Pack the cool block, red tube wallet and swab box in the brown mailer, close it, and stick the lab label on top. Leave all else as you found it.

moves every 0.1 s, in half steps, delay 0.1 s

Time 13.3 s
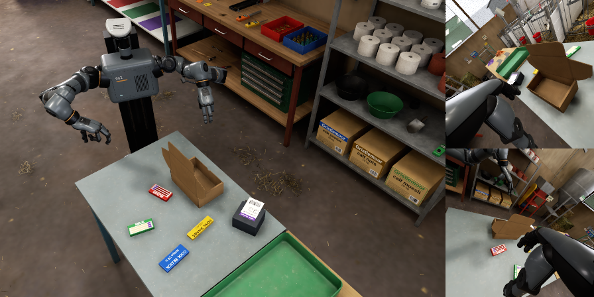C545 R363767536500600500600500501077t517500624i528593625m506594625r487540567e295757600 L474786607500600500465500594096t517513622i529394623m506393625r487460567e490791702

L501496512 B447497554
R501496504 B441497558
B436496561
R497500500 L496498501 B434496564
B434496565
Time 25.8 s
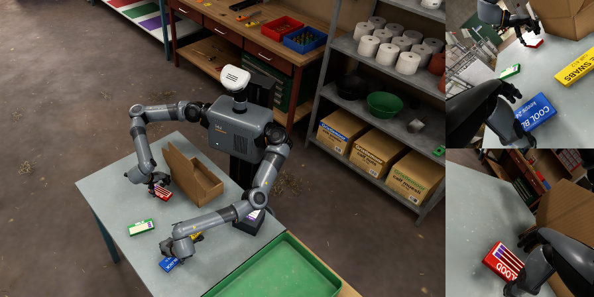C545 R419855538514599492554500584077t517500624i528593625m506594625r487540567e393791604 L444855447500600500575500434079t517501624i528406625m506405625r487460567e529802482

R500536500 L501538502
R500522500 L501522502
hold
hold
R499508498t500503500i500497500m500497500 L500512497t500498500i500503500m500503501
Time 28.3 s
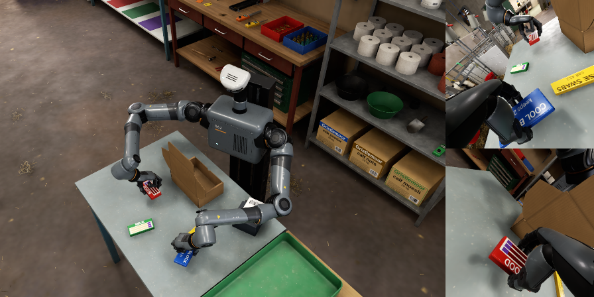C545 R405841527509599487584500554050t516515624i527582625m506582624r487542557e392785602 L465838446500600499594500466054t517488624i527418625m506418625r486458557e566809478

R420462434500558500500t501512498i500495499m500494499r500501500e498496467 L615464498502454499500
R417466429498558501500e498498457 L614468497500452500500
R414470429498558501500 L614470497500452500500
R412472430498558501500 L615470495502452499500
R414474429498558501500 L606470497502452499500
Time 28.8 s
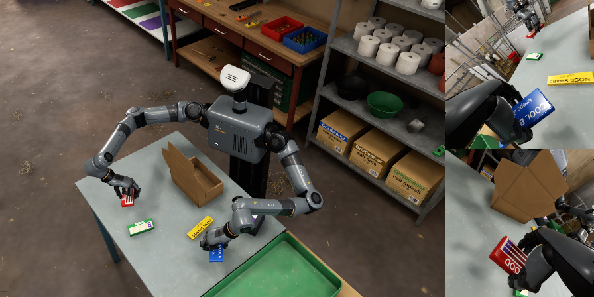C545 R382831508501599485600499502050t517515623i527582624m506582624r486543557e392785590 L496829445499600499600501510054t517488624i527418625m506418625r486458557e597808489

R416476428501560502500 L592470497502454499500
R417476429501560502500 L562478497502468499500
R420474434500558503500 L528490497
R427476440500556503500
R436476445500554503500 L497500500500500500500
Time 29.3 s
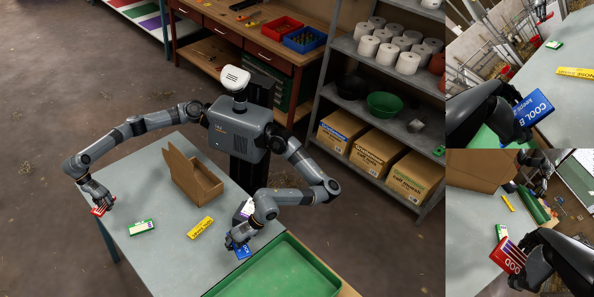C545 R360824490493599487586499449050t517515623i527582624m506582624r486543557e395782572 L513824445500600500593500537054t517488624i527418625m506418625r486458557e609804496

R455482461500538503500
R481490484498518504500
hold
R498500501
L500498500
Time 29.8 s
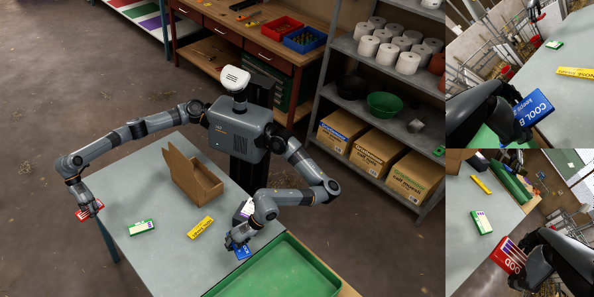C545 R352821484489599489572500431050t517515623i527582624m506582624r486543557e396780568 L513824445500600500593500537054t517488624i527418625m506418625r486458557e609805496

hold
hold
hold
hold
L501498502
hold
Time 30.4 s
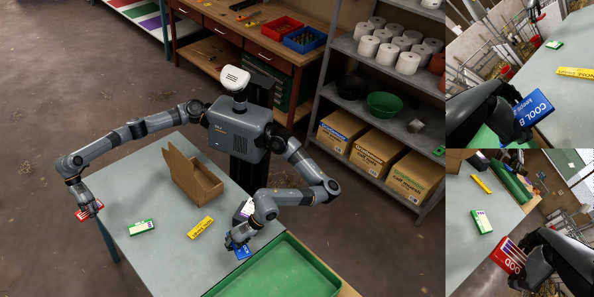C545 R352821484489599488572500431050t517515623i527582624m506582624r486543557e396780568 L513824445500600500593500537054t517488624i527418625m506418625r486458557e609805496

hold
hold
B497500498
B489500492
B479500483
B468501473
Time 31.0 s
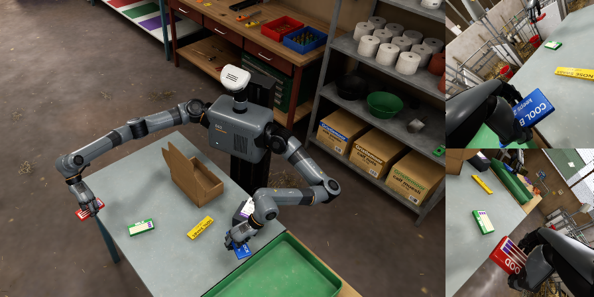C545 R352822487489599489572500430050t517515623i527582624m506582624r486543557e397780570 L512825447500600500593500536054t517488624i527418625m506418625r486458557e609805497

R501492512 B458502464
Rt502511499i500495500 B450502458
L499496506 B443502456
R503498500 B438503453
B434503449
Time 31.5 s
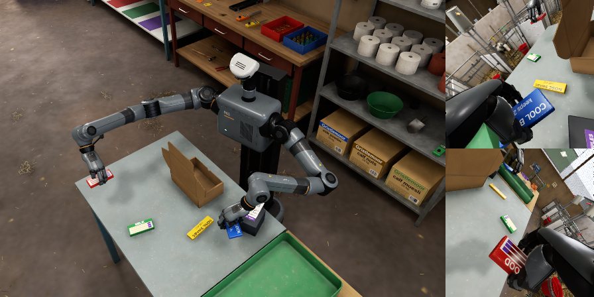C545 R353822535487599490561500421050t517515623i527582624m506582624r486543557e408780607 L506824472500600500597500522054t517488624i527418625m506418625r486458557e609805506

B432504447
R501498504 B432503448
B434503450
B437503453
B442503456
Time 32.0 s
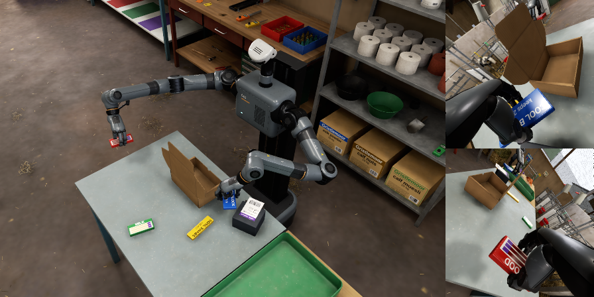C545 R368821606485599493543500410050t518515624i527582624m506581624r486543557e440780668 L504824511500600500600500501054t517488624i527418625m506418625r486458557e612805523

R500500497 B450502461
R499500496 B458502469
Rt500511499i500495500 B467501476
R498502494502500499500 L498502494t501488499m500508498r500499500 B477501484
R498502494 L501502494 B488501492
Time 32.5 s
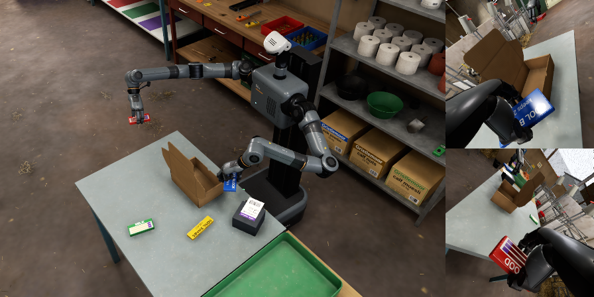C545 R381821640485599494533500405050t517515624i527582625m506581624r486543557e458780692 L506824531500600500600500490054t517488624i527418625m506418625r486458557e614805531

hold
hold
hold
hold
hold
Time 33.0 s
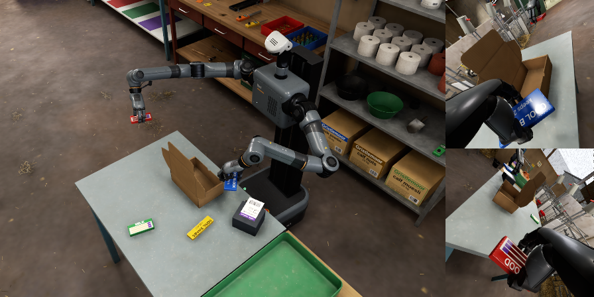C545 R382822641485599495532500405050t517515624i527582625m506582624r486543557e461780694 L507824531500600500599500489053t517488624i527418625m506419624r486457557e616805532

hold
hold
hold
L460504517500474500500 B500500500
L421508535500450500500
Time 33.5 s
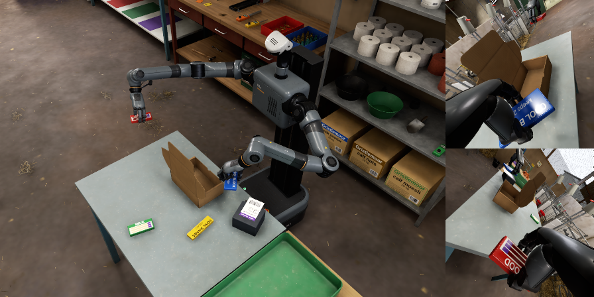C545 R383821641485599495532500405050t517515624i527582625m506582624r486543557e461780695 L504824533500600500600500496053t517488624i527418625m506419624r486457557e613805532

L395508546500442500500
L388510549498444501500
L386514551498446501500
L390520550498446501500
L402530546498450501500
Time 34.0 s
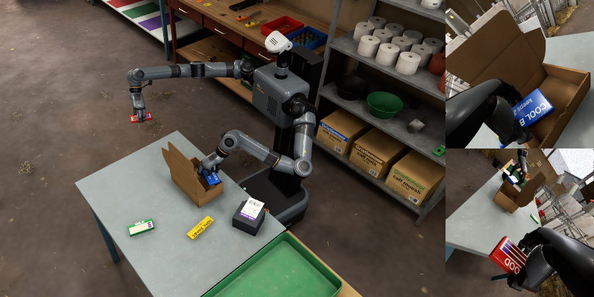C545 R382821642485599495532500405050t517515624i527582625m506582624r486543557e461780695 L478828544501600501591499541053t517488624i527418625m506419624r486457557e587810532

L419536539498456501500
Rt499511499i501495500m499494499 L452526522498472501500
Ri501495500m499494499
Ri501495500m499494499 L500500500
Rt501512499i501496500m499494499
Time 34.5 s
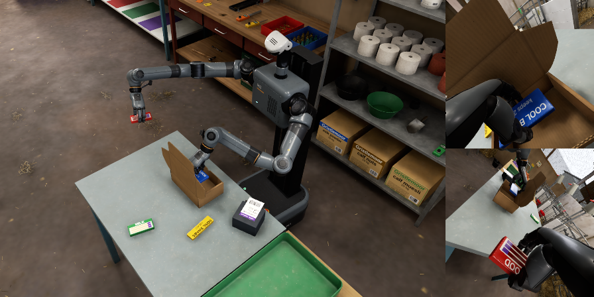C545 R382822642485599495532500405050t516515624i527582625m506582624r486543557e461780695 L464834550500600500577500564053t517488624i527418625m506419624r486457557e567813540

Ri501496500m499494499 L500506500
Ri501495500m499494499 L500540500
Ri501495500m499494499 L500574500
Ri501495499m499494499 L502592499
Ri501495499m499494499 L502588499
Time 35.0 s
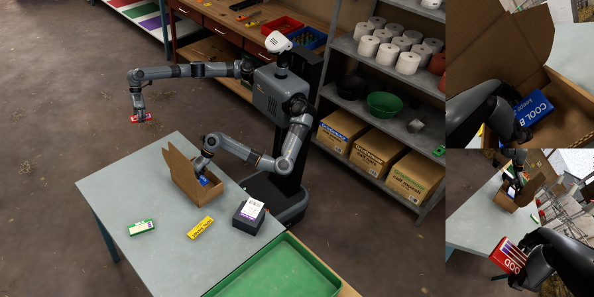C545 R382821642485599495532500405050t516515624i527582625m506582624r486543557e461780695 L464844550500600500577500564053t517488624i527418625m506419624r486457557e569816541

Ri501495500m499494499 L501570502
Rt502511498i501495500m499494499 L501548502t500491499i500503500m500505499
Ri501495500m499494499 L501526502t500497500i500501500m500502500
Ri501495500m499494499 Lt500501500i500499500m500499500
Ri501495500m499494499 Lt500501500i500498500
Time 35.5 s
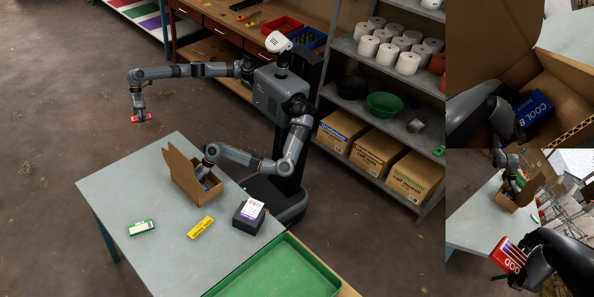C545 R383821642485599495532500405050t517515623i527582625m506582624r486543557e461780695 L464858550499600500577500564055t517490624i527418625m506418625r486457557e571821544

Ri501495500m499494499 Lt500502500i500498500m500498500
Rt500511499i501495500m499494499 Lt500502500i500497500m500497500
Ri501495500m499494499 Lt500506500i501493500m500493500r500501501
Ri501495500m499494499 Lt500508500i501490500m500491500r500501505
Ri501495500m499494499 Lt500508500i501491500m500491500
Ri501495500m499494499 Lt500503499i501493499m500493500r500501505
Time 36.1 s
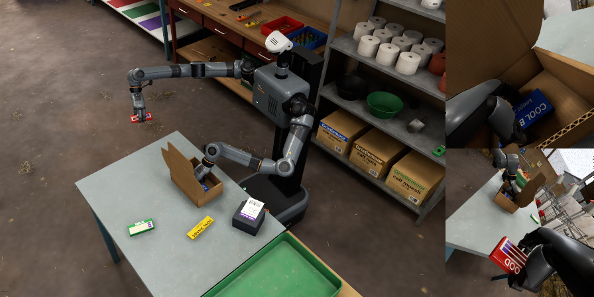C545 R383821642485599495532500405050t516515623i527582625m506582624r486543557e461780695 L464858550499600500577500564070t517497624i528410625m506411624r487458560e571822544

Ri501495500m499494499 Lt500500499i500499500r500501505
Rt501511499i501495499m499494499 Lt500498500i500502500m500495501r500501504
Ri501495499m499494499 Li500504500r500501503
Ri501495500m499494499
Ri501495500m499494499 Lm500497501
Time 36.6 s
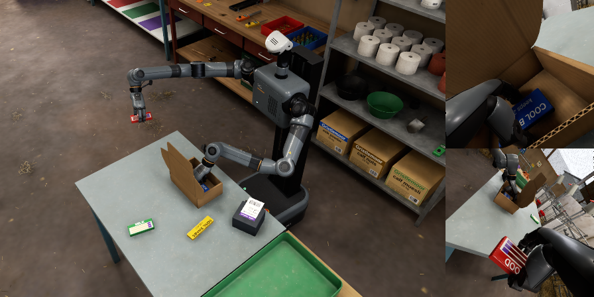C545 R383821642485599495532500405050t516515624i527582625m506582624r486543557e461780695 L464858550499600500577501564073t517497624i528408625m506408624r487459566e571822544

Ri501495500m499494499 Lm500498501
R515500479500506500500i501495500m499494499 L500484500m500499501
R538498447500518500500i501495500m499494499 L500452500
R558498426500526500500i501495500m499494499 L502424499t500498500i500503500m500501500e487472485
R576498418499534498500i501495500m499494499 L506406498t500497500m500503499e486466481
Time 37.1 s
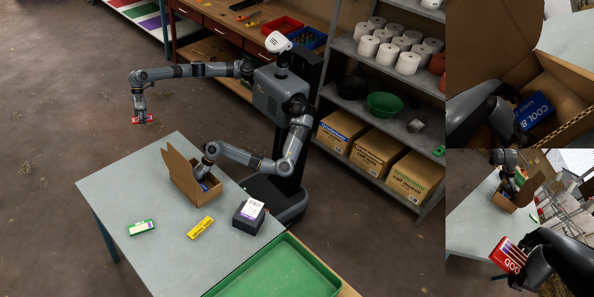C545 R386821636485599496526500403050t516515624i527582625m506582624r486543557e462782700 L464854550500600500577500564072t517497624i528410624m506406625r487460566e571820543

R589500411499540498500i501495500m499494499 L513398493500504500500m500504499e492466479
R598504407499542498500i501495500m499494499 L535400480500520503500m500504500
R602504409499540498500i501495499m499494499 L561408461499536506500t500499500i500501500m500501500
R605506409499538498500i501495499m499494499 L579430438500548510500t500494500i500503500m500502500r500500499
R603506408499538498500i501495500m499494499 L585450419501552514500t500500499i500501500m500501500r500500501
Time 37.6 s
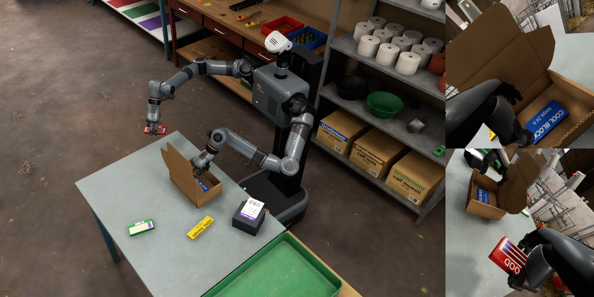C545 R411822611485599503487501401050t517515624i527582625m506582624r486543557e465785710 L473826545496600500588503548066t517494624i527413624m506410625r487460566e583811533

R601510407499536498500i501495500m499494499 L583470407499550516500t500501500i500499500m500502500
R595514409499536498500i501495500m499494499 L578482399498546514500r500500501
R592516409498536501500i501495500m499494499e491524423 L571494394494544509500
R591516407498534501500i501495500m499494499e495522408 L565502391491542504500
R588518404500534500500i501495500m499494499e501524393 L555510388489540498500
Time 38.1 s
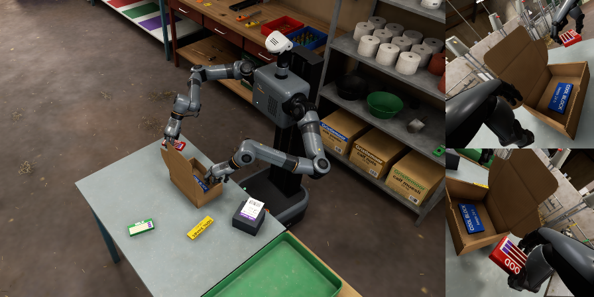C545 R438826586486599507456500410050t517515624i527582625m506582624r486543557e463791692 L494820518485599500599515506065t517494624i527413624m506412625r487460567e610803530

R584522402500534500500i501495500m499494499e510522381 L544520387486540495500
R579524398500534500500i501495500m499494499e522516373 L515536391484542492500
R572524396500534500500i501495499m499494499 L484552400482544489500
R563524403500530500500i501495499m499494499 L449564426485540489500
R551520416500526500500i501495500m499494499 L422572453486534491500
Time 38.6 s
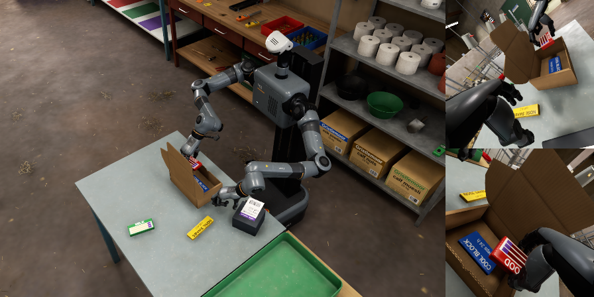C545 R458831562489599511432500427050t517515624i527582625m506582624r486543557e467795665 L499828492489599493595508471065t517494624i527413624m506412625r487460567e602800528

R530512449498518501500t502511499i501495500m499494499 L410568481490528493500
R511504482i501495500m499494499 L412560497492522496500
Ri501495500m499494499 L418552505493516497500
Rt500511499i501495500m499494499 L427544508494512499500
Ri501495500m499494499 L455528506
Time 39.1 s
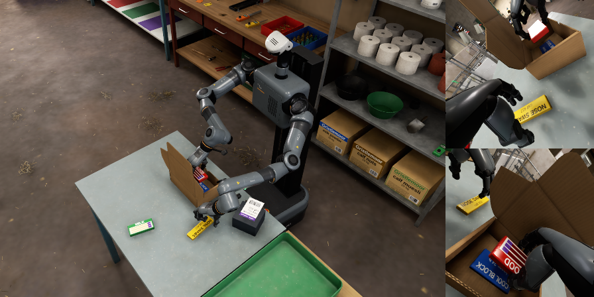C545 R465834550490599512423500437050t518515624i527582625m506582624r486543557e474796650 L477845485492599489585501448065t517494624i527413624m506412625r487460567e567798533

Ri501495500m499494499 L484512502497502500500
Ri501495499m499494499
Ri501495499m499494499 L504498499
Ri501495499m499494499
Ri501495500m499494499 L498500501
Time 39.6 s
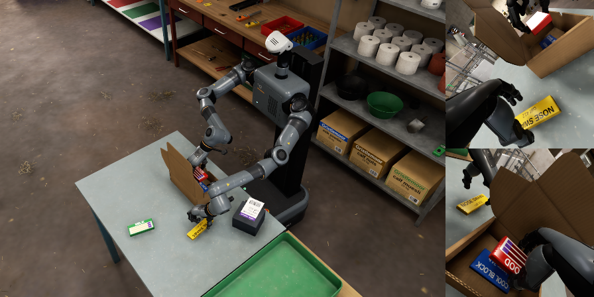C545 R465834550490599512423500436050t517515624i527582624m506582624r486543557e474796650 L472848486491599487584500445065t517494624i527413624m506412625r487460567e558795536

Ri501495500m499494499
R500502500i501495500m499494499 L498502501
R497530500i501495500m499494499 L500520500
R493562497i501495500m499494499 L500540500
R489578495i501495500m499494499e508524501 L498554501
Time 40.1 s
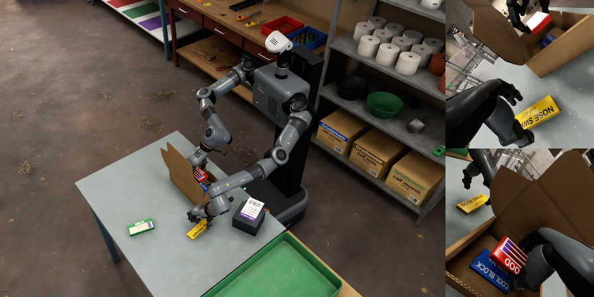C545 R464838550490599512423500436050t517515624i527582625m506582624r486543557e475798651 L472851486492599487584500446065t517494624i527413624m506412625r487460567e556795538

R491576494i501495500m499494499e510522497 L497552502
R496560498i501495500m499494499e509520499 L500532503
R501544502i501495500m499494499 L501514502
R499524498i501495500m499494499
Ri501495500m499494499
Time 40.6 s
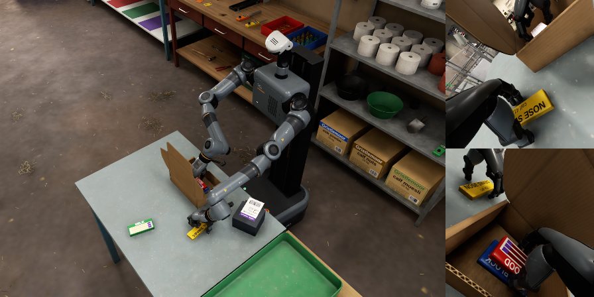C545 R463854550490599512423500436050t517515624i527582625m506582624r486543557e477803650 L471858486490599487584501446064t517494624i527414624m506412625r487460567e549792541

R499502498i501495500m499494499 Li500498501
Ri501495499m499494499
Ri501495499m499494499
Ri501495500m499494499 Li500497500
Ri501495500m499494499
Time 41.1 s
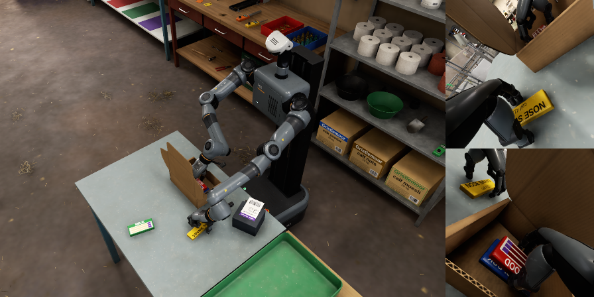C545 R463855549490599512423499436050t517515624i527582624m506582624r486543557e477803651 L471858486490599488584502446064t517494624i527414625m506412625r487460567e549792541

R496502498i501495500m499494499
Ri501495500m499494499
Ri501495500m499494499 Li500497500
Ri501495500m499494499
Ri501495500m499494499 Li500496500
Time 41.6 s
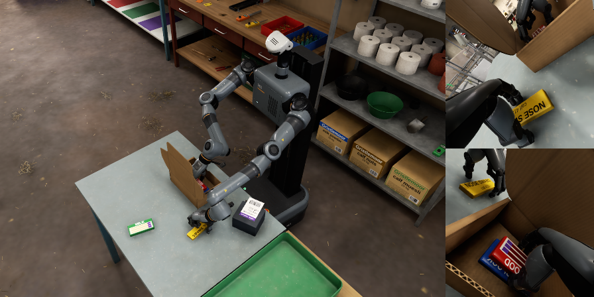C545 R463855549490599512423500436050t517515624i527582625m506582624r486543557e477803650 L471858486490599488584502446064t517494624i527414625m506412625r487460567e549792541

Ri501495500m499494499 L501512502t500496500i500502500m500504500e506508498
Ri501495499m499494499 L500508500m500502500r500500499e513512498
Rt500506500i501497500m499497500 L502504499t500492500i500504500m500504500r500500497
Rt500501500i500499500m500499500 Lt501488499i499507500m500506499
Rt500499500i500501500m500501500 Lt501489499i499508500m500506499r500500497
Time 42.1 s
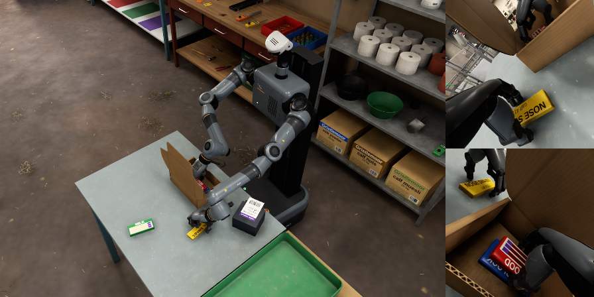C545 R463855549490599512423500436051t517515624i527582625m506582625r486543557e477803651 L471858486491599488584501446056t517488624i527415625m506416625r487460565e551793541

Rt500499500i500502500m500502500 Lt500491499i499510500m500506499r500500497
Rt500498500i500503500m500502500 Lt500493499i499510499m500506499r500500497
R500502497t500498500i500503500m500503500 Lt500493499i499509499m500506499r500500497
Rt500492500i501507500m500507500r500499503 L503504498t500493499m500507499r500500497
R502500499i500504500m500505500r500499505 Lt500493499
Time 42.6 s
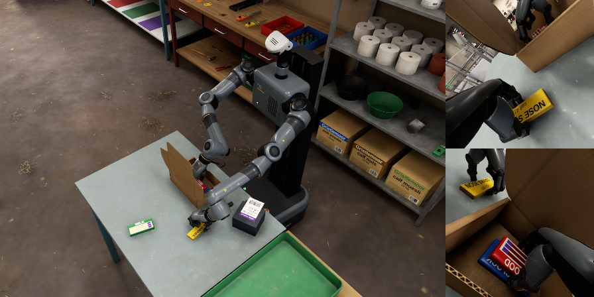C545 R463855549490599512423500436057t517512624i527586625m506585625r486543557e477803650 L471858486491599487584501445037t517478623i526425624m506423624r487460561e551793541

Rr500499505 Lt500492499i500504500m500506500r500499497
Rr500499505 Li500505500m500506500
R498500501r500499505 L502504499t500491499m500507499
Rr500499504 Li500506500m500508499r500499499
hold
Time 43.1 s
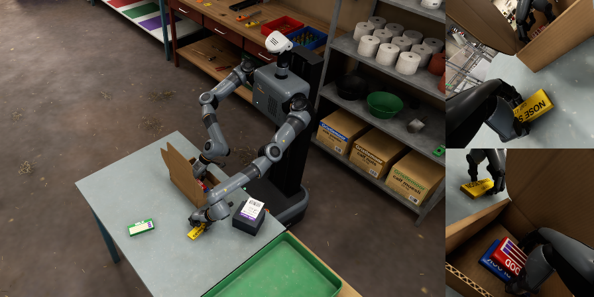C545 R463855549490599512423500436068t516505624i527589625m506589625r487541564e477803650 L471858486491599487584501446036t517478623i526426624m506424624r487459557e551793540

hold
Lt501489498i500504499r500499500
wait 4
R502458499 L505472496499498498500
R501416502t500501500i500498500m500497500 L510438490500494500500
R502394506498500497500t500506500i499492500m500492500 L524406482501484502500t500491498m500506498
R500396517494500495500t500510500i499489500m500488500e474460519 L537392476501474502500t500493499i500503500m500505499
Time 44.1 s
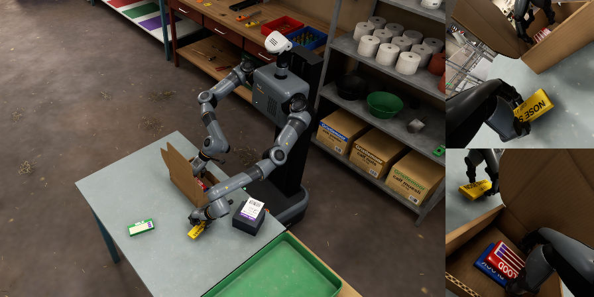C545 R463844549490599512423500436066t516505624i527588625m506588625r487540566e475799651 L472850484492599487586500448036t518478623i526427624m506425625r486457557e562797534

R491394536485498489500t500510500i499489500m500488500 L546388482501466504500
R482396550477498482500t500509500i499488500m500488500 L551392495503460508500t500491498m500506498
R467400561468496476500t500509500i499490500m500495500 L555398517505454511500t500490498i500504499
R454406566463494473500t500510500i499494500m500495500 L557402541505452511500t500489498
R438416567459494471500t500501499 L552418568507450507500
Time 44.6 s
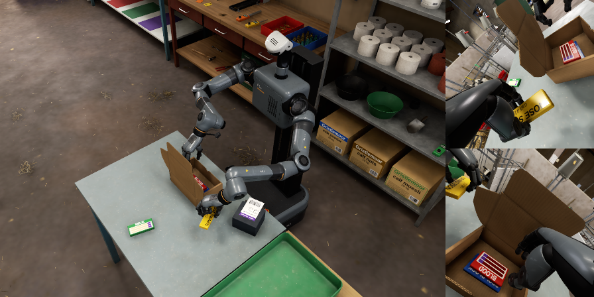C545 R458816560505599491424498435035t516520624i526570625m506572625r487540566e466796671 L486821484491599486598507482036t517478623i526427625m506425624r486457557e591798527

R425426567458494469500t501504499i500495499m500493499r500500499 L541436591507448503500
R414440565455494466500t500500499i500499500m500499500r500500501 L523460610506450498500
R406452561456496463500t500505499i500498499m500499499r500500499 L504480618504454495500
R398474557461502459500t500501500i500501500m500501500r500500501 L481502617503458490500
R394500548464504457500i500499500m500499500 L462520614502462489500
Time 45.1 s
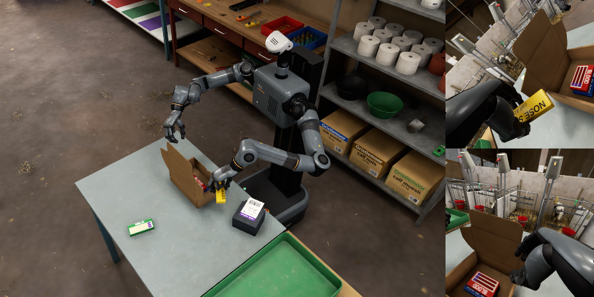C545 R441799574532585458426494433027t517524623i525567624m506568624r487540566e465801690 L494809507495599486597508523036t517478623i526427624m506425624r486457557e603797527

R400540526466504460500t500504500i500498500m500497500r500500499 L446536603500468490500
R412572505469504468500t501509498i500495499m500495498r500500497 L436546596500472493500
R435582488479504478500t500500501i500502500m500501500r500500501 L429554586499476496500
R455572483489504488500t500497501m500503501r500500501 L428558577499480496500
R479540488 L434554565500484497500
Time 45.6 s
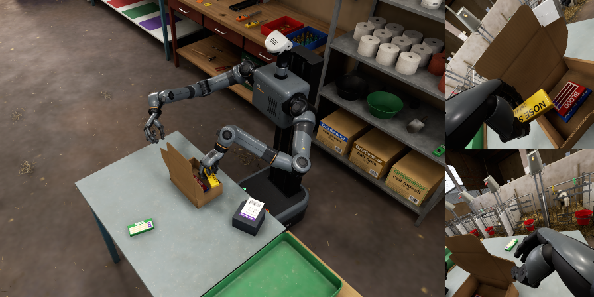C545 R416811579554554435423500436020t517529623i525566624m506566624r487540566e469810688 L478820536507599487585501552036t517478623i526427624m506425624r486457557e575804532

R495512496 L438550555500488500500
L445546547498490501500
R503498500500500500500 L451542541500490500500
L469526525500494500500
Lt500493499i500502500m500505499
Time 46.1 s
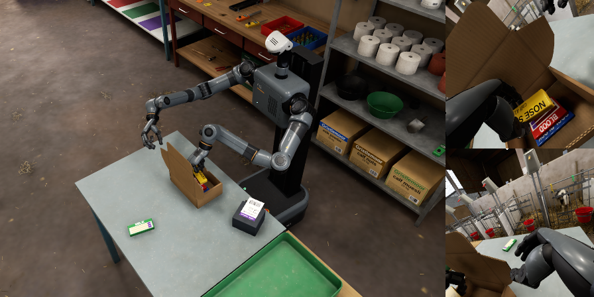C545 R414814578554553434423500437025t517526624i525568624m506568625r487540566e469811687 L463833550510599488579499562036t517478623i526427624m506425624r486457557e560808541

hold
hold
Li500502500
hold
R498500501 L497500500
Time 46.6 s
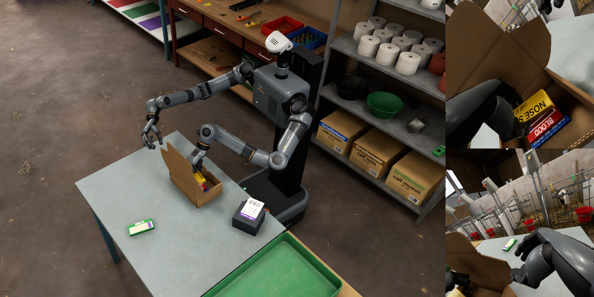C545 R414814578554553434423500437025t517526624i525568624m506568625r487540566e469811687 L463833550510599488579500562036t517478623i526427625m506425624r486457557e560808541

hold
R500498500 L500500500
hold
hold
hold
L500528500
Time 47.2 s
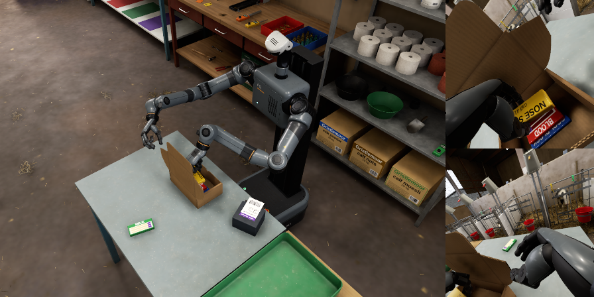C545 R414814578554553434423500437025t517526624i525568624m506568625r487540566e469811687 L462833550510599488579500561036t517478623i526426625m506425624r486457557e560808541

L502556499
R500500500 L502564499
L502554499
L500544500
L500532500t500494499m500504499
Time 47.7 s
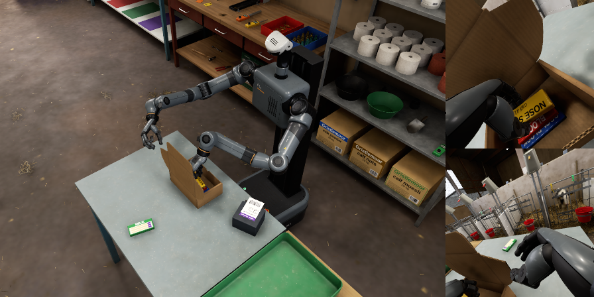C545 R414814578554553434423500437025t517526624i525568624m506568625r487540566e469811687 L462845549510599488579500562036t517478623i526426625m506425624r486457557e563813542

L500518500t500498500i500501500m500501500
Lt500501500i500499500m500499500
L501502502t500501500i500498500m500499500
Lt500502500i500497500m500498500
Lt500502500i500497500m500498500
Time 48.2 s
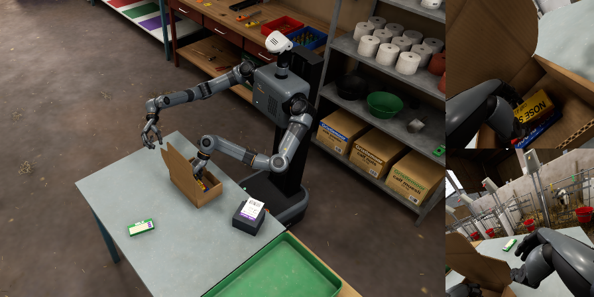C545 R414814578554553434423500437025t517526624i525568624m506568625r487540566e469811687 L462849550509599488579500562039t517480624i526426625m506423625r486457557e563814543

Lt500506500i501492500m500495500r500501501
L500502500t500507500i501491500m500494500r500501505
Lm500496500r500503507
Li500499500m500499500r500502507
Lm500501500r500501505
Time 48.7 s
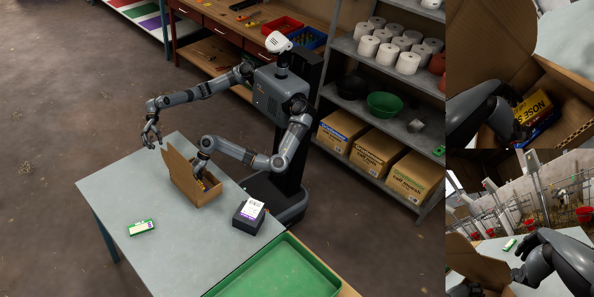C545 R414814578554553434423500437025t517526624i525568624m506568625r487540566e469811687 L462850550510599488579500561054t517487624i527417625m506417625r487460562e563814543

Li500502500
hold
Lr500500501
hold
L500492500
L500458500e494482492
L503420498501500502500t500497500i500503500m500503500e494470485
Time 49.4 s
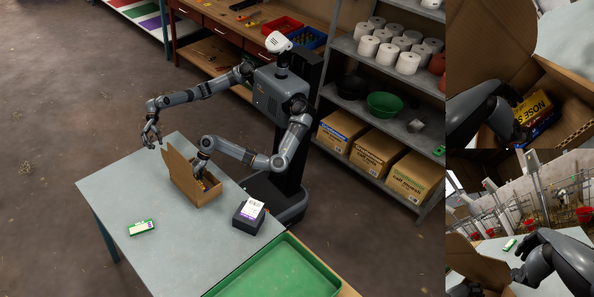C545 R414814578554553434423500437025t517526624i525568624m506568625r487540566e469811687 L462849550510599488579500561053t517488624i527418625m506418625r487460567e563814543

L519400489510500510500t500492500i499508500m500509500e517474475
L537402476521500519500t500488500i499512500m500512500e553488467
L563416457530502528500t500496500i500504500m500505500
L581434441532504534500t500496499i500502499m500502499r500500499
L590456430532504534500t500500499i500503500m500503500r500499500
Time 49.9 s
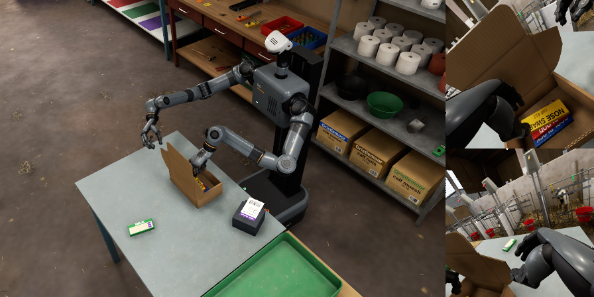C545 R414815578554553434423500437025t517526624i525568624m506568625r487540566e469810687 L469826545497600501579502561034t517479624i526428625m506428625r487460567e573810536

L592472423533504533500t500497500i500505500m500504500r500500501
L585484413535504531500r500500501
L576492403536502529500t500497501
L557498392542500527500t500499500i500501500m500502500r500500499
L532504388547498528500t500494499i500504499m500504499r500500498
